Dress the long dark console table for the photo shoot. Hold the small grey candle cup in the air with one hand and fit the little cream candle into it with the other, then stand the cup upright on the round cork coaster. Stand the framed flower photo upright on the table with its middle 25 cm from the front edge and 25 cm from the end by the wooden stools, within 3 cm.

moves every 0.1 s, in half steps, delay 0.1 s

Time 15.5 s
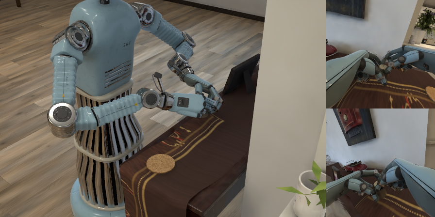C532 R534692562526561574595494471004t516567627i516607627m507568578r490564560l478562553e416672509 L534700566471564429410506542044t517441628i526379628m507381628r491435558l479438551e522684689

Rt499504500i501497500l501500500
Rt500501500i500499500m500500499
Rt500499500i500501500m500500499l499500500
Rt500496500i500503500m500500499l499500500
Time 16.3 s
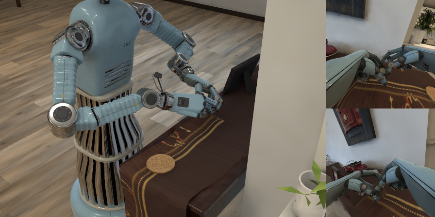C532 R534692562526561574595494471012t517563627i516614627m506568580r490563562l478562554e416672509 L534700566471564429410506542044t517441628i526379628m507381628r491435558l479438551e522684689

R499498498r500501506e500488494
R495486487l501500502e494472485
R488472473m500500501r500500503l501500502e484462480 L497500497
R472464455501506502500r500500503l501500502e462460480 L488500485
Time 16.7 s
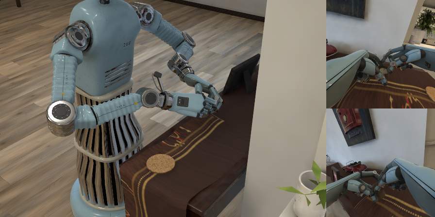C532 R533690560526561574595494471013t517563627i516616628m507568581r491563569l479561558e416670508 L534700566471564429410506542044t517441628i526379628m507381628r491435558l479438551e522684689

R456462440501514502500l501500502e441460486 L476502471500502500500
R442468430501522502500l501500502 L463506454500504500500
R431472426501526502500l501500502 L457506442500506500500e495538436
R427476425500528504500l501500502 L453508437500506500500e495538429
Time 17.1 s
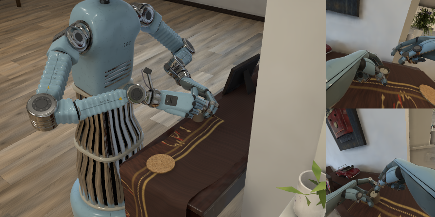C532 R523683546535562571591496459013t517563627i516616628m507568581r491563572l479561561e404662505 L528701558469564429410506544044t517441628i526379628m507381628r491435558l479438551e521690682

R427478425500530504500 L450508436500506500500e489536427
R427478425501530504500t500499500m500501501 L447510434500506500500e482534425
R427476427501530502500 L449508434498504501500e481530426
R433478431499528503500 L450508436498504501500e479524429
